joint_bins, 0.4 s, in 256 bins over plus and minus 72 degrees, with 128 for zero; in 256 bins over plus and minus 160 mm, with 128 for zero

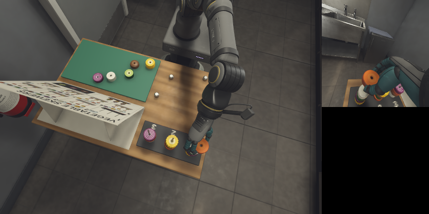R joints -24 40 -10 51 -13 50 64, 672 181 189, 21 33 -92, 84 -54 0, 41, tips 13 11 104, 17 65 105, 3 65 106. Torso joints 448. Base. Camera 771 81 690, -33 -10 -94, -32 95 1

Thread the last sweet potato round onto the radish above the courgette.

126 128 127 139 126 118 132 82 128 128 128 128 128 128 128 128 128 128 128 128 128
